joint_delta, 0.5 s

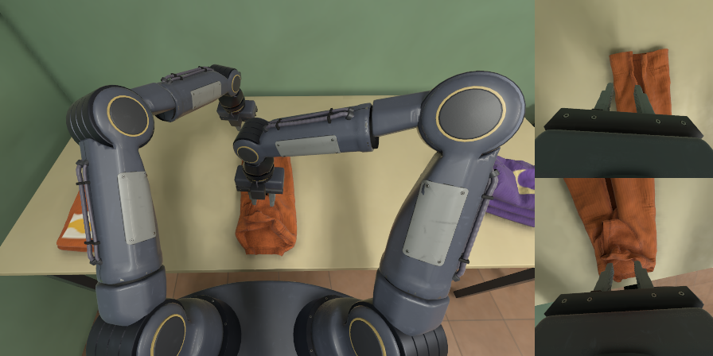R joints -13 41 36 104 -42 68 78, 367 11 126, -2 -6 -100, -12 -99 6, 37. L joints -8 53 10 64 -27 54 13, 656 74 122, 27 -16 -95, -21 -97 11, 37. Torso joints 476. Base. Head 0 54. Camera 47 0 680, 58 0 -81, 0 -100 0

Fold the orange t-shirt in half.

R635381564639520435295505 L518429508590464560444505 E500499
